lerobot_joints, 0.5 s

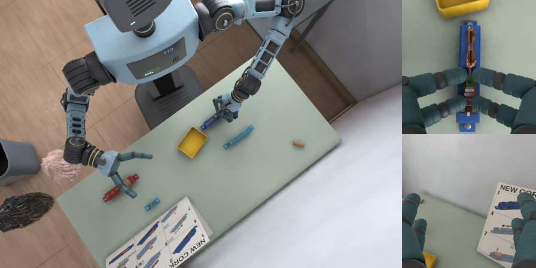R joints -16 23 32 144 -92 60 -125, 424 -221 331, 74 67 -8, 67 -74 4, 112, tips 19 -66 131, 19 66 131, -19 66 131, -19 -66 131. L joints 20 77 -57 133 -106 44 -122, 315 149 41, 10 -55 -83, -98 -19 1, 4, tips 19 11 109, 19 -10 108, -19 -11 109, -19 10 109. Torso joints 690. Base. Camera 503 -39 1221, -12 6 -99, 45 89 0
{"right_j1.pos": -16.4, "right_j2.pos": 23.2, "right_j3.pos": 32.4, "right_j4.pos": 143.7, "right_j5.pos": -92.0, "right_j6.pos": 60.3, "right_j7.pos": -124.5, "right_grip.pos": 100, "right_thumb_x.pos": 18.6, "right_thumb_y.pos": -65.9, "right_thumb_z.pos": 131.1, "right_index_x.pos": 18.6, "right_index_y.pos": 65.7, "right_index_z.pos": 131.2, "right_middle_x.pos": -18.6, "right_middle_y.pos": 65.7, "right_middle_z.pos": 131.2, "right_ring_x.pos": -18.6, "right_ring_y.pos": -65.7, "right_ring_z.pos": 131.2, "left_j1.pos": 20.5, "left_j2.pos": 76.7, "left_j3.pos": -57.0, "left_j4.pos": 132.9, "left_j5.pos": -106.4, "left_j6.pos": 43.9, "left_j7.pos": -122.4, "left_grip.pos": 4, "left_thumb_x.pos": 18.5, "left_thumb_y.pos": 10.6, "left_thumb_z.pos": 108.5, "left_index_x.pos": 18.6, "left_index_y.pos": -9.8, "left_index_z.pos": 108.4, "left_middle_x.pos": -18.6, "left_middle_y.pos": -10.6, "left_middle_z.pos": 108.5, "left_ring_x.pos": -18.6, "left_ring_y.pos": 10.2, "left_ring_z.pos": 108.6, "t1.pos": 690.2, "forward.pos": 0.0, "left.pos": 0.0, "turn_left.pos": 0.0}

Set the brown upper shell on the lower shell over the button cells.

{"right_j1.pos": -16.4, "right_j2.pos": 23.2, "right_j3.pos": 32.4, "right_j4.pos": 143.7, "right_j5.pos": -92.0, "right_j6.pos": 60.3, "right_j7.pos": -124.5, "right_grip.pos": 100, "right_thumb_x.pos": 18.6, "right_thumb_y.pos": -65.8, "right_thumb_z.pos": 131.2, "right_index_x.pos": 18.6, "right_index_y.pos": 65.7, "right_index_z.pos": 131.2, "right_middle_x.pos": -18.6, "right_middle_y.pos": 65.7, "right_middle_z.pos": 131.2, "right_ring_x.pos": -18.6, "right_ring_y.pos": -65.7, "right_ring_z.pos": 131.2, "left_j1.pos": 20.6, "left_j2.pos": 77.0, "left_j3.pos": -56.9, "left_j4.pos": 133.3, "left_j5.pos": -106.3, "left_j6.pos": 44.0, "left_j7.pos": -122.1, "left_grip.pos": 18, "left_thumb_x.pos": 18.5, "left_thumb_y.pos": 18.6, "left_thumb_z.pos": 109.2, "left_index_x.pos": 18.6, "left_index_y.pos": -19.4, "left_index_z.pos": 109.2, "left_middle_x.pos": -18.6, "left_middle_y.pos": -19.4, "left_middle_z.pos": 109.0, "left_ring_x.pos": -18.6, "left_ring_y.pos": 19.6, "left_ring_z.pos": 109.0, "t1.pos": 690.2, "forward.pos": -0.1, "left.pos": 0.1, "turn_left.pos": 0.0}
